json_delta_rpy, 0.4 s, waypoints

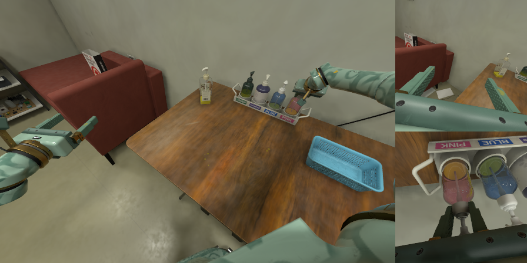R 566 -721 145, 43 -47 -77, 73 69 -1, 29. L 588 209 261, 90 -41 -13, -42 -91 -2, 100. Base. Head -20 48. Camera 167 -27 557, 63 -23 -74, -34 -94 0

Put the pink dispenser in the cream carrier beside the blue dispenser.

{"right": {"position": {"x": -0.5, "y": 0.3, "z": -2.6}, "rotation": {"roll": -0.1, "pitch": 0.0, "yaw": -0.1}, "grip": 0.21}, "left": {"position": {"x": 0.0, "y": 0.1, "z": 0.0}}, "base": {"forward": 0.1, "left": -0.1, "turn_left": 0.0}, "head": {"pan": 0.2, "tilt": 0.0}}
